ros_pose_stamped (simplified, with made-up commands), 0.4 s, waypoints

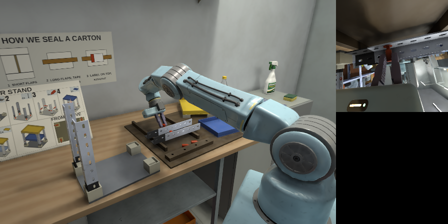R 597 -234 63, -59 22 -78, -37 -93 2, 12. Base. Camera 90 480 480, 52 -77 -38, -83 -56 -1
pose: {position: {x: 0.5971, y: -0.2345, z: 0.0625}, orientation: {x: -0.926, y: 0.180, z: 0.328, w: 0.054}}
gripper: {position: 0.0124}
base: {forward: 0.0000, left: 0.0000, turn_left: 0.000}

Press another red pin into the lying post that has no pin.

pose: {position: {x: 0.5971, y: -0.2346, z: 0.0532}, orientation: {x: -0.926, y: 0.181, z: 0.328, w: 0.054}}
gripper: {position: 0.0000}
